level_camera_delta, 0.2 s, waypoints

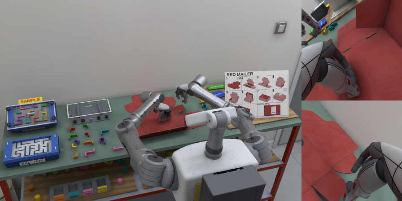R 216 1198 1727, -5 100 7, -62 -9 78, 11, tips 17 33 121, 17 74 124, 7 47 80, -11 44 71. L 103 1273 1601, 0 100 0, -90 0 -45, 0, tips 19 -43 119, 21 -53 119, 7 -48 68, -11 -47 60. Base. Camera 1274, 1 57 82, 100 -1 0

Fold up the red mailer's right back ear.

R531533512508500508505t499495501i500500500m500500499r500500500 L500516500500500500500t502482494i503514492m500500500r500501500 B500500500
